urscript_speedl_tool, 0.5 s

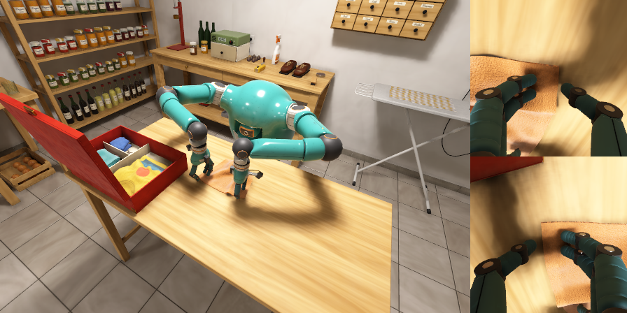R -111 684 706, 2 100 5, 65 -5 76, 33, tips 0 -26 145, 12 24 147, -12 24 147. L 52 687 620, 2 100 6, -26 6 -96, 33, tips 0 26 146, 12 -24 147, -12 -25 147. Base. Camera 714, 3 63 78, 100 -5 0

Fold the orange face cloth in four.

speedl(in_tool([0.001, 0.006, 0.016, 0.00, 0.00, 0.00]), a=5) # right
rq_move(189) # right
set_thumb([0.000, 0.000, 0.000]) # right
set_index([0.000, 0.000, 0.000]) # right
set_middle([0.000, 0.000, 0.000]) # right
speedl(in_tool([0.000, 0.001, 0.013, -0.01, -0.01, 0.00]), a=5) # left
rq_move(188) # left
set_thumb([0.000, 0.000, 0.000]) # left
set_index([0.000, 0.000, 0.000]) # left
set_middle([0.000, 0.000, 0.000]) # left
set_base([0.000, 0.000, 0.000])
